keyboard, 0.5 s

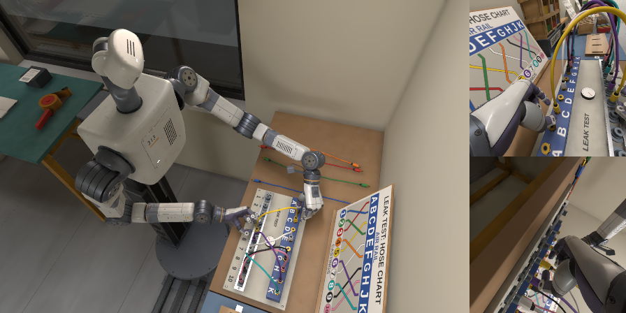R -10 1163 480, 71 27 -65, 66 9 75, 15, tips 17 26 106, 17 68 107, 6 44 69, -10 41 61, -22 39 55. L 162 1128 522, -38 90 -19, -32 7 94, 12, tips 16 -29 124, 15 -67 126, 7 -44 68, -10 -40 61, -22 -40 55. Base. Camera 1203, -7 81 58, 100 8 0

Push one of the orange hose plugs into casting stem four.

R> a18 r30 w40 i12 q3 j16 x1 middle 0 -1 3 ring 0 0 3 little 0 0 2 L> d51 r52 w83 e5 l4 x1 middle 0 1 0 ring 0 0 2 little 1 1 4
